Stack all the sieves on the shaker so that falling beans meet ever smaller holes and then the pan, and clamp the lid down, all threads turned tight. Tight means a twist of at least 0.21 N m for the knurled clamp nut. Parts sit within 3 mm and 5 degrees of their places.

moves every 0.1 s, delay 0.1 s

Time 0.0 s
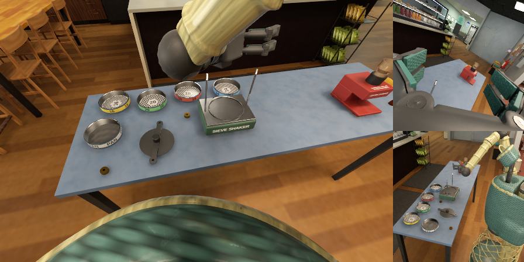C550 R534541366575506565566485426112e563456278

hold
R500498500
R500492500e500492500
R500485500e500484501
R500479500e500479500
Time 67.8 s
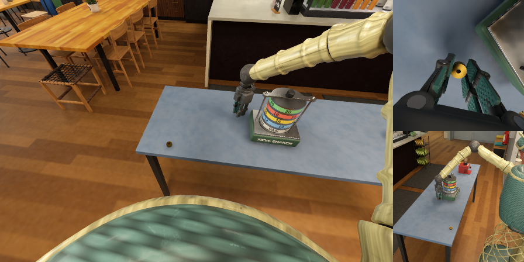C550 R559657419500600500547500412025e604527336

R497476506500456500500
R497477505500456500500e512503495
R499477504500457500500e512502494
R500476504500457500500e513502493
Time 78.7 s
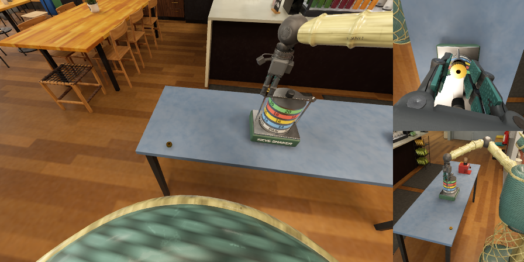C550 R577608400500600500534500594036e644524304

R499500500500448500500
R499500500500448500500
R500500500500449500500
R500499500500449500500
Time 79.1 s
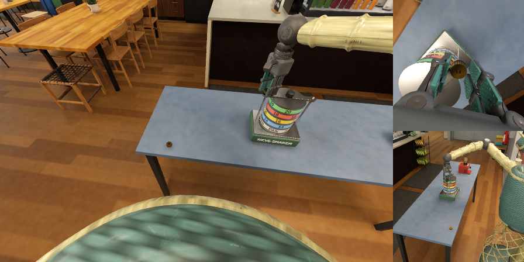C550 R577608400500600500458500591036e646529305

R499500499500449500500
R499500500501449500500
R499500500501455500500
R500500500500475500500
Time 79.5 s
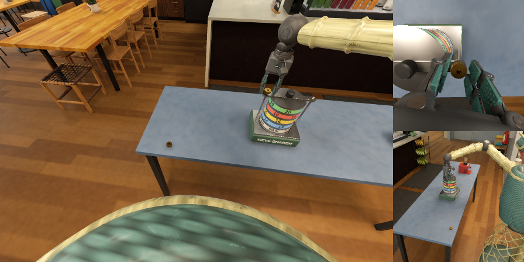C550 R577608400500600500406500535036e648534305

R500499500500492500500
hold
R499500500500500500464
hold
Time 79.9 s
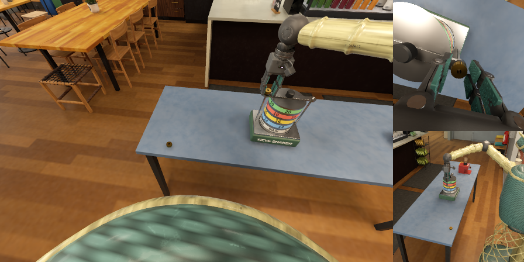C550 R577608400500600500401500512036e649535305

hold
hold
R500500500500507500500
R500500500500526500500
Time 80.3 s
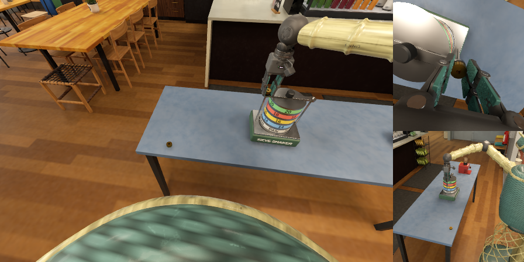C550 R577608400500600500401500512025e649535305

R500500500500544500500
R500500500499551500500
R500500500499552500500
R500500500500551500500
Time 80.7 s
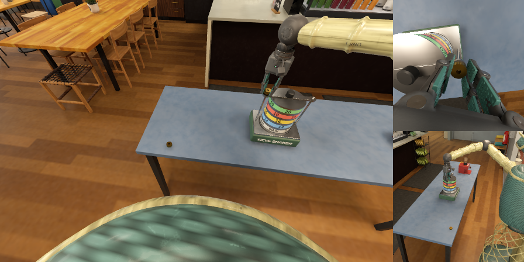C550 R577608400500600500422500563025e648532305

R500500500500551500500
R500500500499552500500
R500500500499552500500
R500500500499551500500
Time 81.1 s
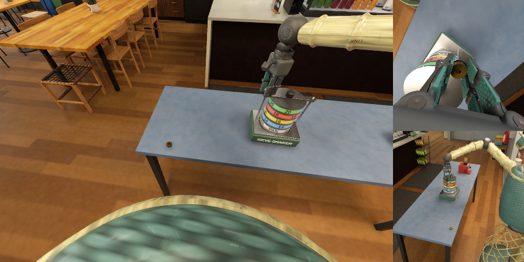C550 R577608400500600500489500599025e645526304

R500500500499551500500
R500500500499552500500
R500500500499552500500
R500500500499552500500e492488500
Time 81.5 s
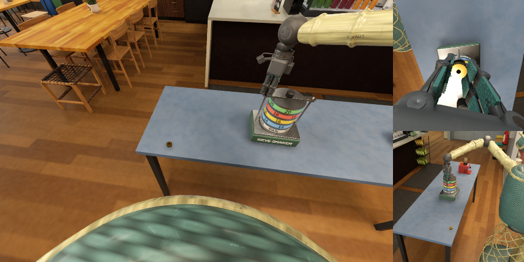C550 R577608400500600500554500584025e642520304

R500500501499553500500
R500500501499554500500
R500500501500554500500
R500500500500554500500
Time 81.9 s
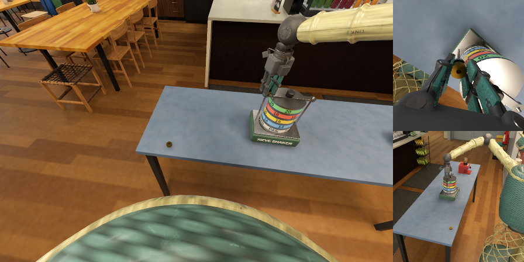C550 R577608400500600500598500519025e638514304

R500500500500554500500
R500500500500554500500
R500500500500554500500
R499500500500554500500
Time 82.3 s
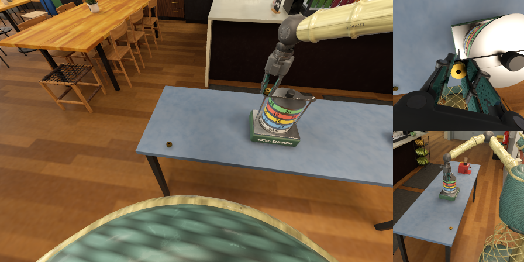C550 R577608400500600500581500441025e631505303

R499500500500554500500
R499500500500554500500
R499500500500554500500
R499500500500554500500
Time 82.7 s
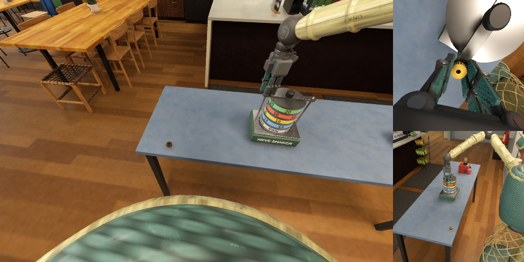C550 R577608400500600500512500401025e622496303

R499500500500554500500e467477502
R499500500499552500500
R499501500499550500500
R499500500499540500500e466483503
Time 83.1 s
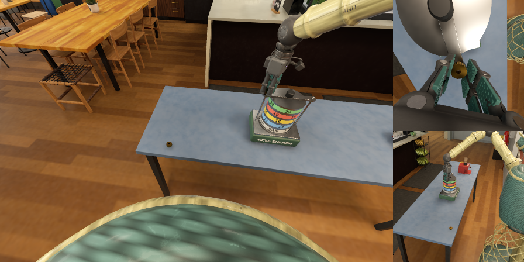C550 R577608400500600500429500430025e609487304

R500500501500520500500
hold
hold
R499500501500500500511
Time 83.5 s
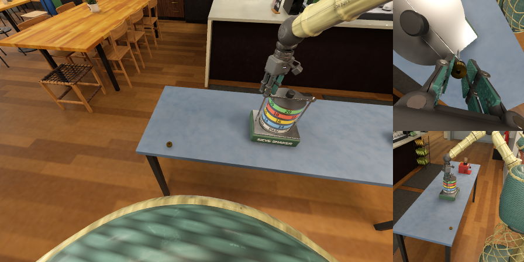C550 R578608400500600500408500460025e600482305

R499500501
hold
hold
R500500499500497500500
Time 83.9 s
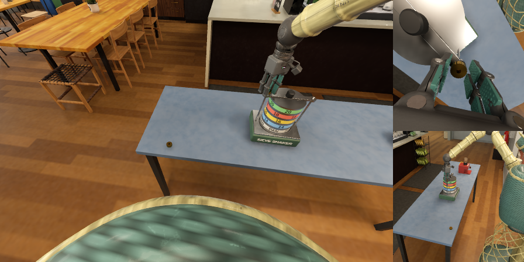C550 R577608400500600500408500461036e600482305

R499500499500479500500
R499500500500458500500
R501500500500448500500
R501500500500446500500
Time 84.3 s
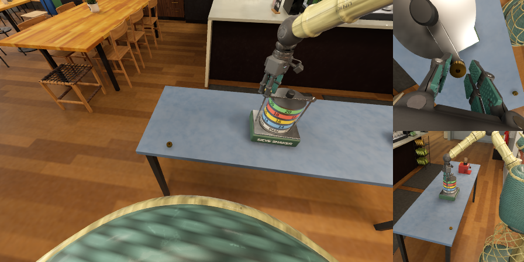C550 R577608400500600500425500433036e607485304

R500500500500447500500
R499499500500446500500
R500500500500446500500
R500500500501446500500
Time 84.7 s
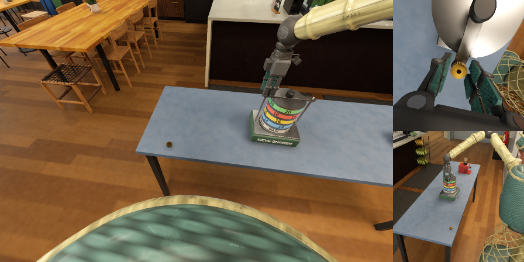C550 R577608400500600500498500400036e621495304

R500500500501447500500
R499500499500447500500
R499500499500446500500
R500500500500446500500
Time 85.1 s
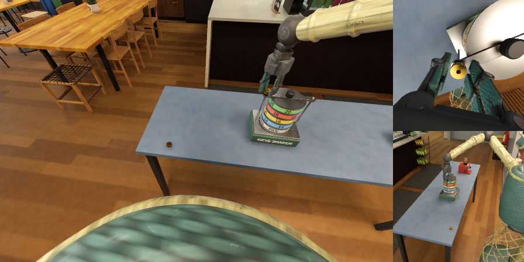C550 R577608400500600500564500423036e631505303

R500500500500446500500
R500500500500447500500
R499500500500446500500
R499500500500446500500
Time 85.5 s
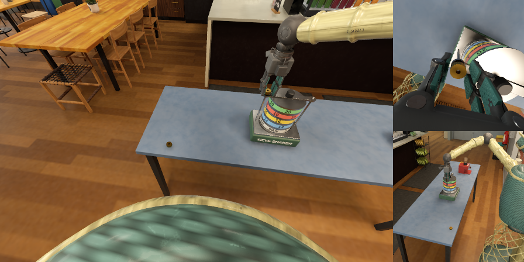C550 R577608400500600500600500494036e638514304

R500500500500447500500
R500500500500448500500
R499500500500449500500
R499500499500449500500
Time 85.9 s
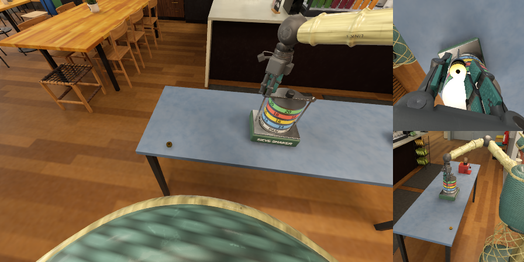C550 R577608400500600500566500576036e642521304

R499500500500449500500
R500500500500449500500
R500500500500449500500
R500500500500449500500
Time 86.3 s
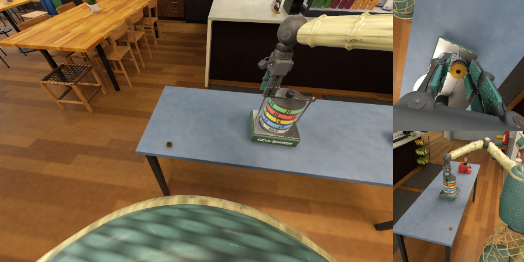C550 R577608400500600500494500600036e645527305

R500500500500449500500
R499500500500449500500
R499500499500449500500
R499500500500449500500
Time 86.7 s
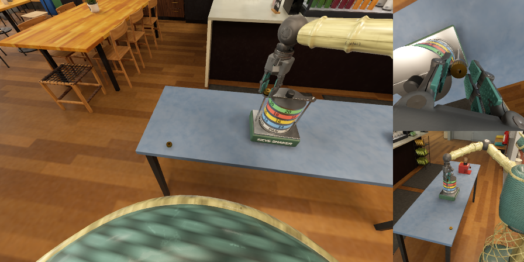C550 R577608400500600500425500566036e647532305

R499500500500456500500
R500500500500476500500
hold
hold
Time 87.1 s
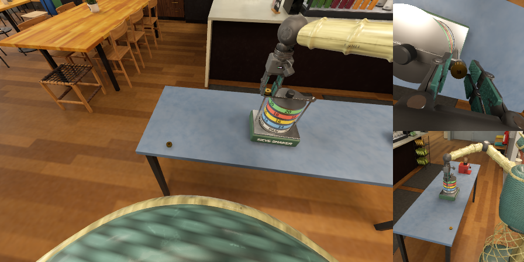C550 R577609400500600500401500513036e648535305

R499500500500501500464
hold
hold
hold
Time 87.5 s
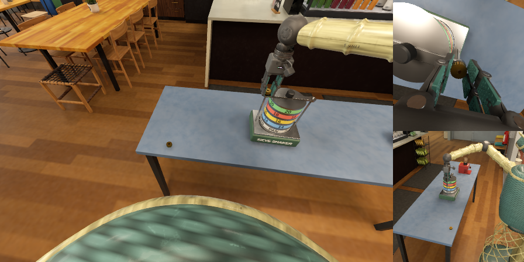C550 R577609400500600500401500513027e648535305

R500499500500508500500
R500499500500528500500
R500499500500545500500
R500499500500551500500
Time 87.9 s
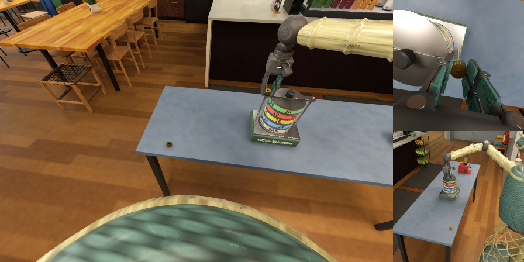C550 R577609400500600500405500531027e648534305

R500499500500551500500
R500499500500551500500
R500499500500551500500
R500499500500551500500
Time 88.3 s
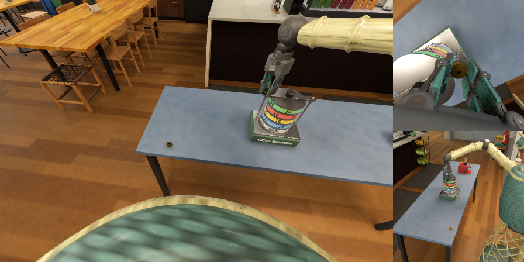C550 R577609400500600500454500589027e646529305

R499499500500552500500
R499499500499552500500
R499499500499552500500
R499499500499551500500
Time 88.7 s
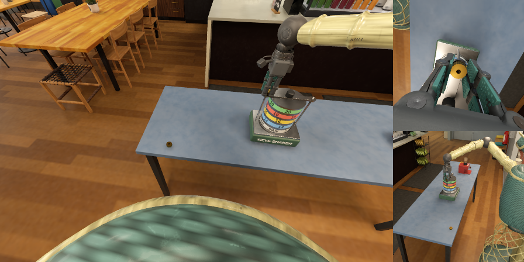C550 R577609400500600500530500595027e643523304

R499499500499551501500e493489499
R499500500499553501500
R499500501499554501500
R499500501500553501500
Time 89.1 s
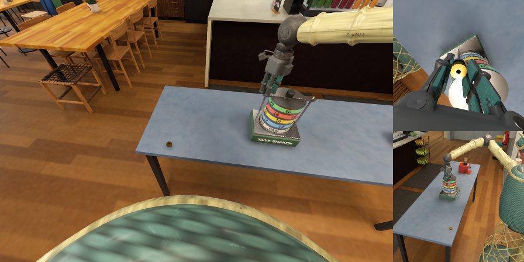C550 R577608400500600500589499546027e640517304

R499500501500554501500
R500500501500554501500
R500500501500554501500
R500500501500554501500
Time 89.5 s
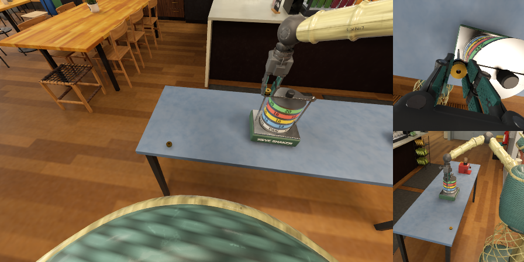C550 R577608400500600500594500467027e634509304

R500500501500554501500
R500500501500554500500
R500500501500554500500
R500500501500554500500
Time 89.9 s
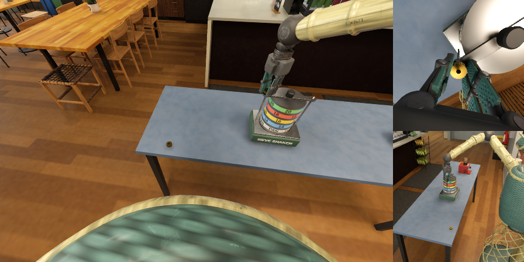C550 R577608400500600500540500408027e626500304

R500500501500553500500
R500500501500554500500
R500500500500554500500
R500500500499552500500
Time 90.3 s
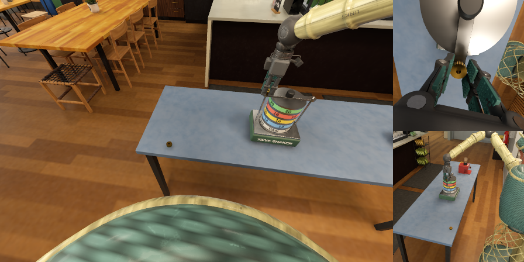C550 R577608400500600500460500408027e616491304

R499500500499549500500
R499500500499538500500e465482504
R499500500499519500500
hold
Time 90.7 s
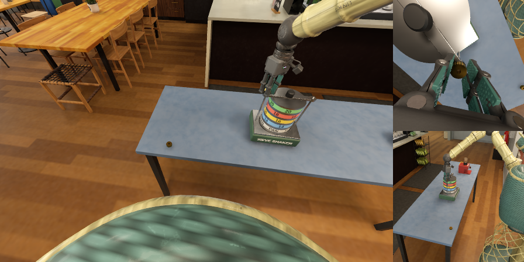C550 R577608400500600501413500452027e601482305

hold
hold
hold
hold
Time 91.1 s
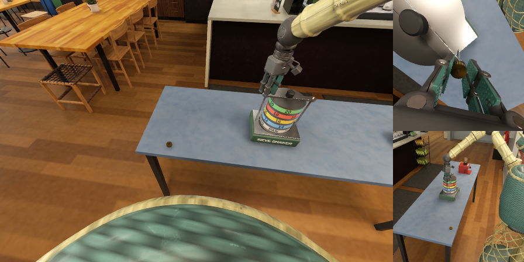C550 R577609400500600500408500460027e599482305

hold
hold
R499500500500500500510
R499500500500500500509
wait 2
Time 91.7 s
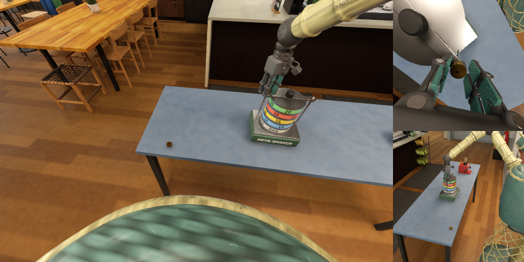C550 R577609400500600500408500460034e599482305

R499500500500490500500
R499500500500468500500
R501500500500452500500
R502500500500448500500
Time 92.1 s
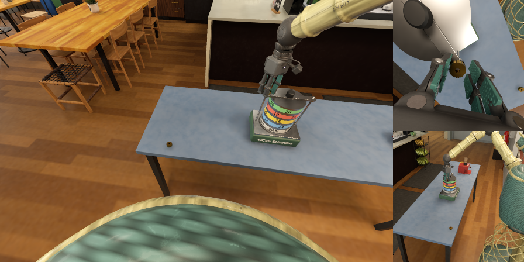C550 R577609400500600500419500441036e604484305

R500500500500447500500
R499499500500447500500
R499499500501447500500
R500500500501447500500
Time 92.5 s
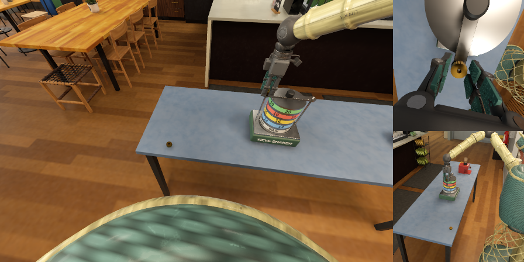C550 R577609400500600500486500401036e619494304

R500501499500447500500
R500500500500447500500
R499500500500446500500
R499500500500446500500
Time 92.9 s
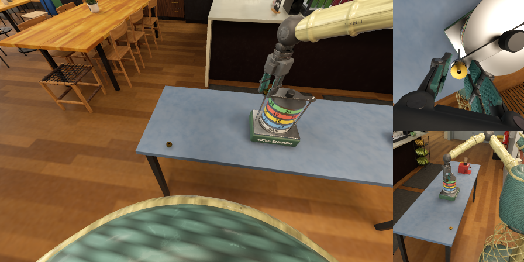C550 R577609400500600500562500422036e629503304

R500500500500447500500
R500500500500447500500
R499500500500447500500
R499500499500447500500
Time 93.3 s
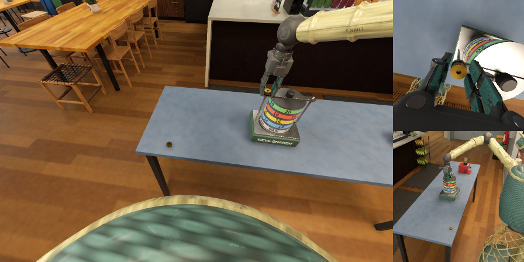C550 R577609400500600500600500492036e636512304

R500500499500447500500
R500500500500447501500
R500500500500447500500
R499500500501447500500
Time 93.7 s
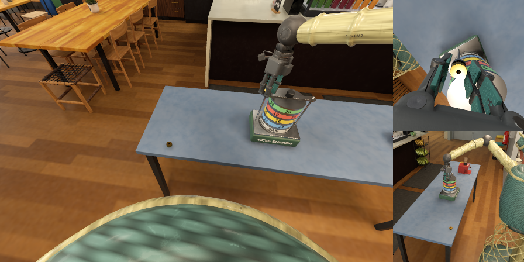C550 R577609400500600500575500566036e642520304

R499500500500447500500
R499499500500448500500
R500500500500449500500
R500500500500449500500
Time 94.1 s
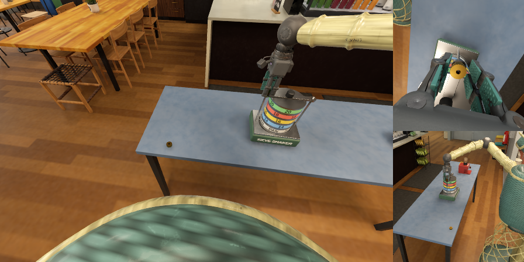C550 R577609400500600500504500600036e645526305

R499500500500449500500
R499500500500450500500
R500500499500450500500
R500500500501449500500
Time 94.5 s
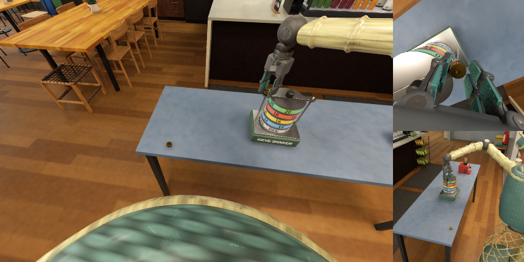C550 R577609400500600500433500575036e647531305

R499500500501453500500
R499500500500471500500
hold
hold
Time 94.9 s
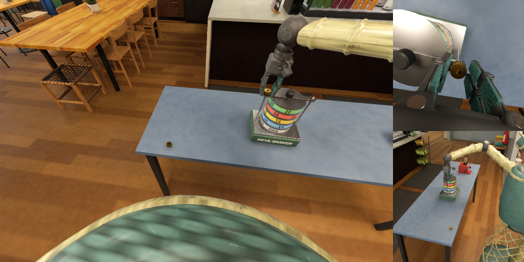C550 R577609400500600500402500521036e648535305

R499499499500500500464
hold
hold
R499500500
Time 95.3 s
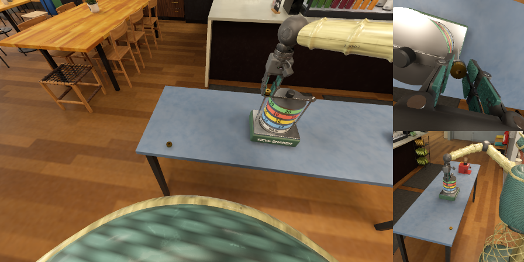C550 R577609400500600500402500519026e649535305

R499500500500503500500
R499500500500522500500
R499500500500541500500
R499500500500550500500
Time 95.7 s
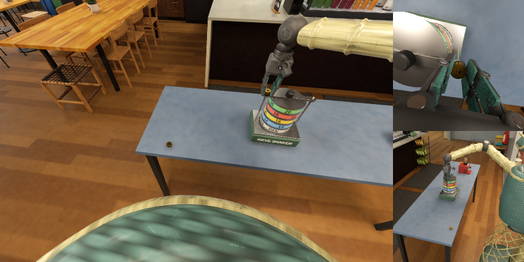C550 R577609400500600500406500533025e648534305

R499500500499551500500
R499500500499551500500
R499500500499552500500
R499500500499552500500
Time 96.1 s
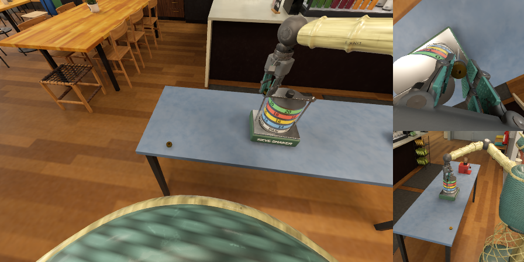C550 R577609400500600500454500589025e646529305

R499500500499551500500
R499500500499551500500
R499500500499551500500
R499500500499552500500
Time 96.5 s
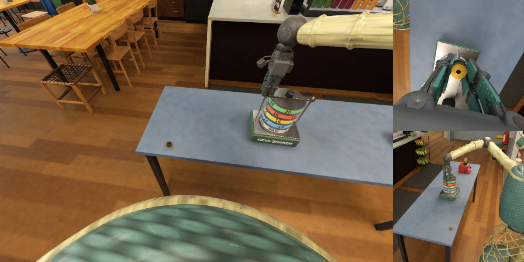C550 R577609400500600500530499595025e643523304

R499500500499552501500e493489500
R499500500499552501500
R499500500499553501500
R499500500499554501500
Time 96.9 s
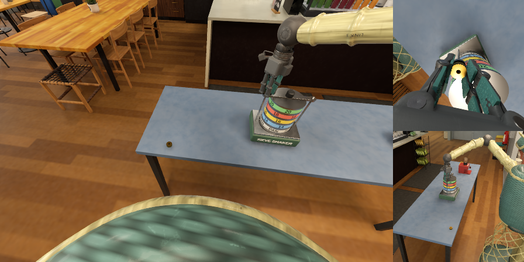C550 R577609400500600500589500546025e640517304

R499500500499554500500
R499500500500554500500
R499500500500553500500
R499500500500553501500
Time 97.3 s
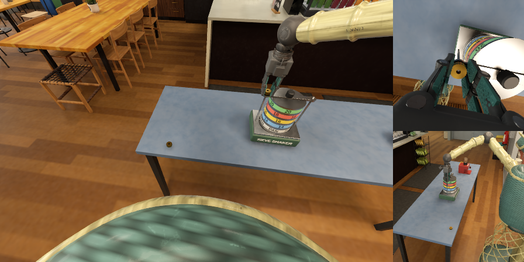C550 R577609400500600500594500466025e634509304

R499500500500554501500
R499500500500554500500
R498500500500554500500
R498500500500554500500
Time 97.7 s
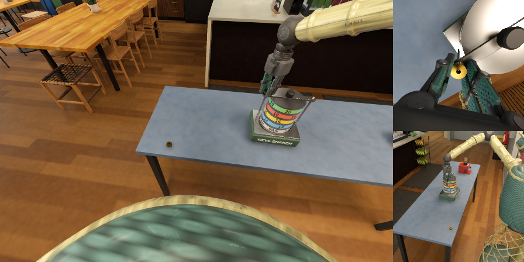C550 R577609400500600500549500413025e626500304

R498500500500554500500
R498500500500554500500
R498500500500554500500
R498500500499549500500
